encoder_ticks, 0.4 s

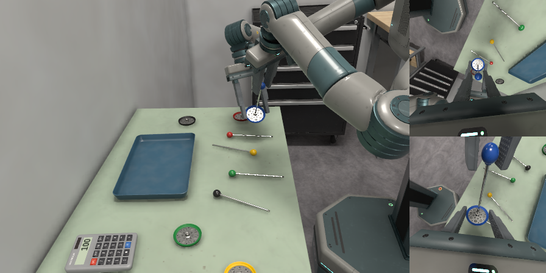R joints 59 -3 -56 76 -110 99 -46, 563 177 104, -24 35 -91, 91 41 -8, 66. L joints 51 55 -36 121 -90 90 -170, 541 242 225, 15 -47 -87, 72 65 -23, 33. Torso joints 777. Camera 508 1147 609, 20 -83 -52, -98 -19 -7
2719,2009,1411,2913,802,3169,1525,66,2630,2675,1642,3420,1024,3068,116,33,777

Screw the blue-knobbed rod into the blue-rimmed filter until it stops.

2718,2011,1410,2924,796,3166,1534,56,2632,2676,1641,3418,1027,3070,590,33,777
